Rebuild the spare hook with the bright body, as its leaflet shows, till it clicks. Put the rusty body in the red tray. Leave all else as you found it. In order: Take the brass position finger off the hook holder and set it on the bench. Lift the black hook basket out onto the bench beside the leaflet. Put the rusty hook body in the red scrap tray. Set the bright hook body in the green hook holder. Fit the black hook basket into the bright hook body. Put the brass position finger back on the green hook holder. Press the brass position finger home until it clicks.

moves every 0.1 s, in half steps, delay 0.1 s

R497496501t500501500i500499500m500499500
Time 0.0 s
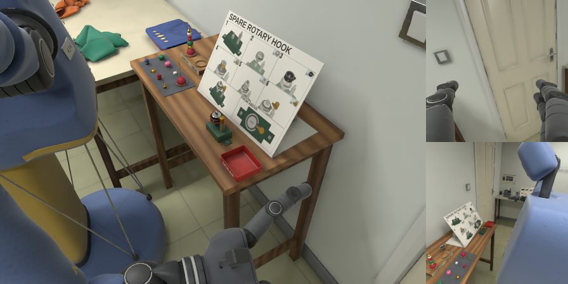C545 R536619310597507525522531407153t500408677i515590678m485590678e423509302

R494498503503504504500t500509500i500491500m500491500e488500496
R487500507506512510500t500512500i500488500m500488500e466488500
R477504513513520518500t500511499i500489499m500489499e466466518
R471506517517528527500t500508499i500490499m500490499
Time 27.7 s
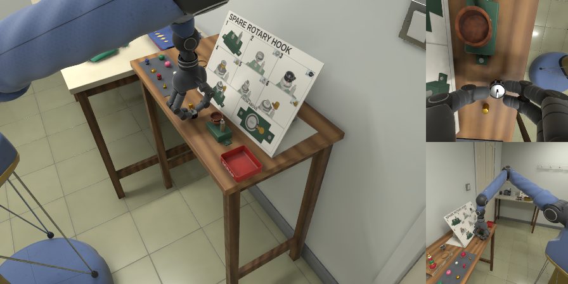C545 R476679464498600499415498447023t500476659i515521660m485522661e492538372

R496510498
R496514498
R498514499
hold
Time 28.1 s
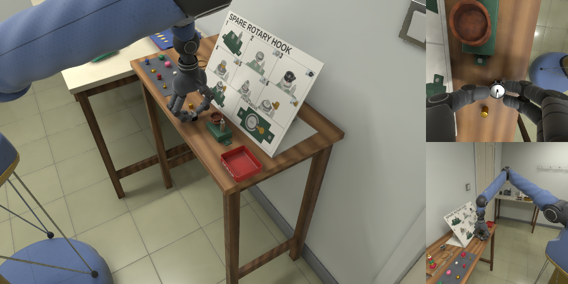C545 R476682464498600499415498447023t500476659i515521660m485522661e492539373

R498500499
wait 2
Rt500501499i500499499m500499499
Rt500501500i500500501m500499500
Rt500498500i500502500m500502500
Rt500497500i500503500m500503500
Rt500495500i500505500m500505500
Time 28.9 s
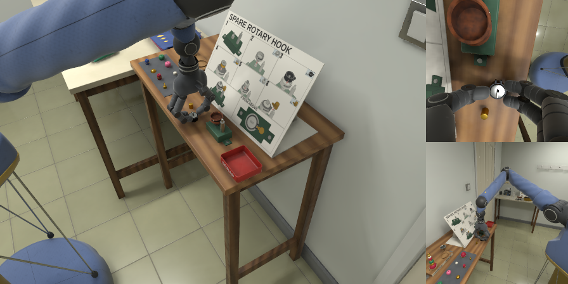C545 R476682464498600499415498447024t500476658i515522660m485522661e493540373

Rt500492500i500508500m500508500
Ri500508500m500508500
Rm500505499
hold
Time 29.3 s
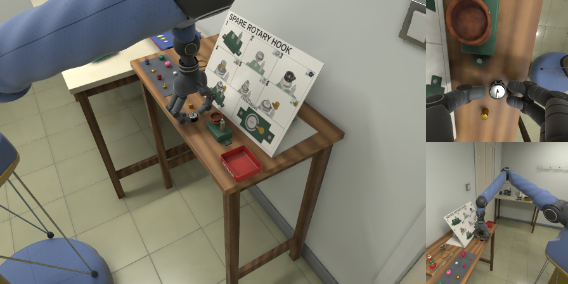C545 R476683464498600499415498447040t500468658i515529660m485530661e493540373

hold
hold
hold
R496484500
R496468498
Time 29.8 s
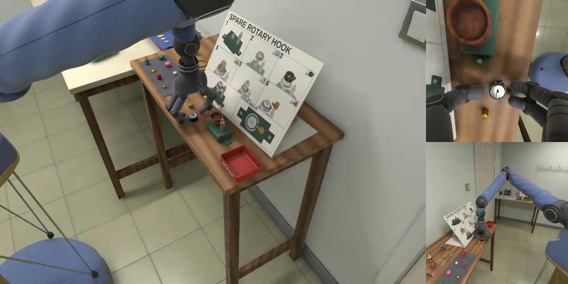C545 R476682464498600499415498447044t500466658i515532660m485532660e493540373

R498446499
R503430495e479462475
R522426480e468446465
R543438461e469454452
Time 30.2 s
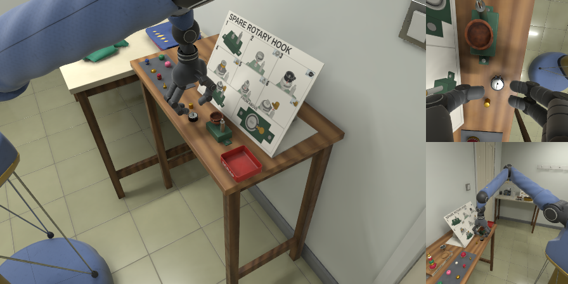C545 R477671463498600499415498447044t500466658i515532660m485532660e490534369

R561464448e478480443
R568488443e486496450
R561500448
R545504461
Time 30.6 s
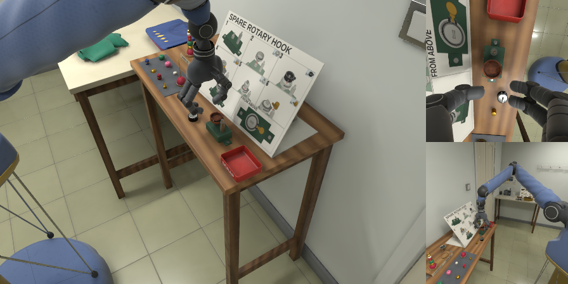C545 R490665453497600499415498447044t500466658i515532660m485532660e484528358

R527510474
R515514485
R505518494
R499518497
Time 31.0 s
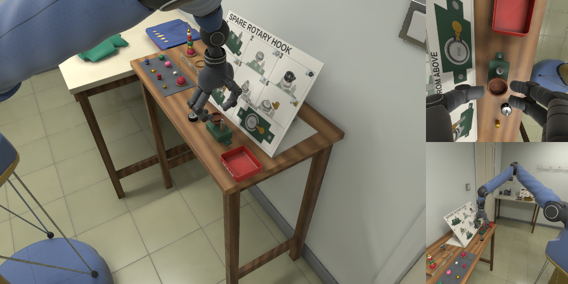C545 R496668449498600499415497447044t500466658i515532660m485532660e483528354

R496512498
hold
hold
hold
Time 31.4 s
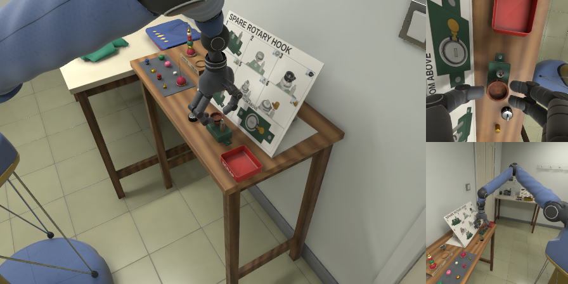C545 R496671448498600499415497447044t500466658i515532660m485532660e484530355

hold
R498494499
hold
hold
hold
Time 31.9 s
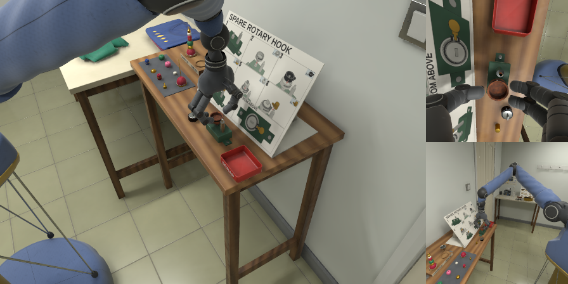C545 R496670448498600499415498447044t500466658i515532660m485532660e484530355

Rt500507500i500495500m500495500
hold
Ri500495500m500495500
Rt500503500i500495500m500495500
Rt500497500i500495500m500500501
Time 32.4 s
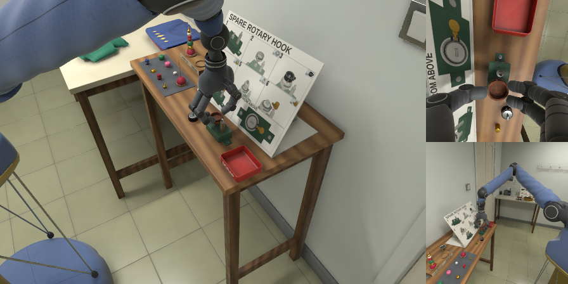C545 R496670448498600499415498447033t500472658i515528660m485528660e484530355

Ri500499500m500499500
Rt500500499i500499499m500499499
R497498501t500503498i500498498m500497498
Rt500503499
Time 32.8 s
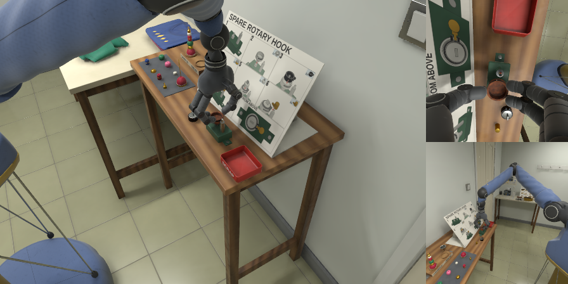C545 R496670448498600499415498447034t500470658i515526660m485527660e484530355

Rt500503499i500496499m500496499
Ri500497499m500497499
Rt500502500
Rt500503499
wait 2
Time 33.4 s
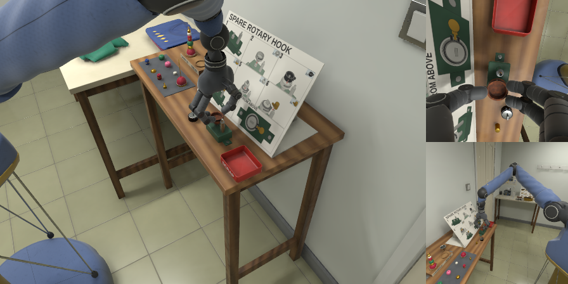C545 R496670448498600499415498447032t500472658i515526660m485526660e484530355

R498488499
R498476499
R498460499
R497450496
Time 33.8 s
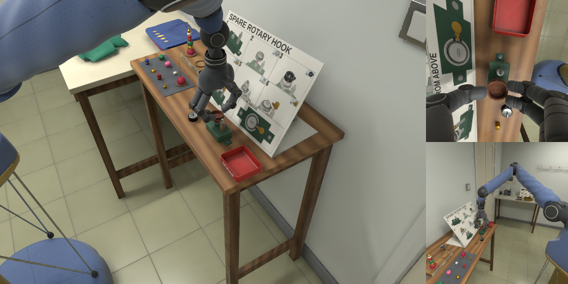C545 R496667449498600499415498447032t500472658i515525660m485526660e484528354

R506438480
R514434460
R525454434
R535482415
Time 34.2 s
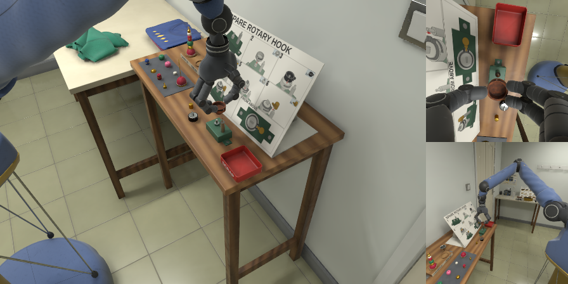C545 R499655443498600499415498447032t500472658i515525660m485526660e478521349

R541498404
R538500405e466480457
R538502405
R537510411
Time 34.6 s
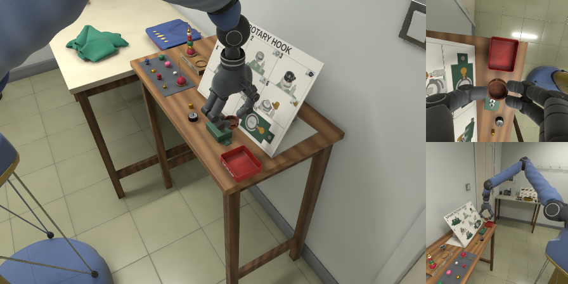C545 R508655424498600499415497447032t500472658i515525660m485526660e469516337

R529532427
R520550449
R509550473
R502536492
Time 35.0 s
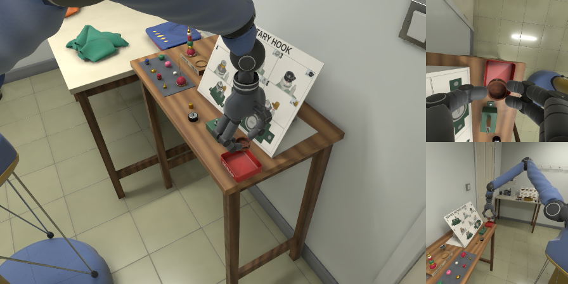C545 R514664410497600499415497447032t500472658i515525660m485526660e467516331

R496514500
R496500500
hold
hold
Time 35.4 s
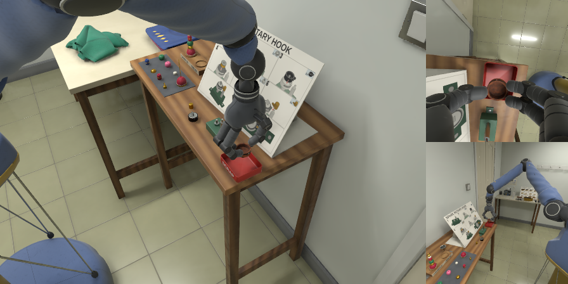C545 R514667410498600499415498447032t500472658i515525660m485526660e468519331

hold
hold
R497496501
R499496502
hold
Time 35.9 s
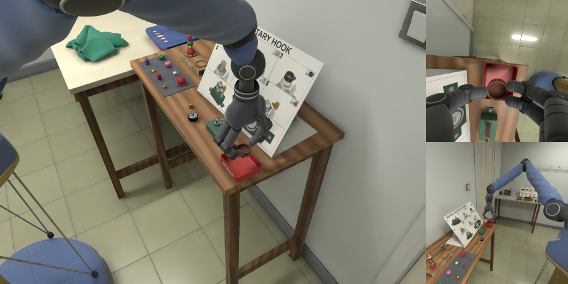C545 R514667410498600499415498447032t500472658i515525660m485526660e469519331

hold
hold
R490512497
R484526496
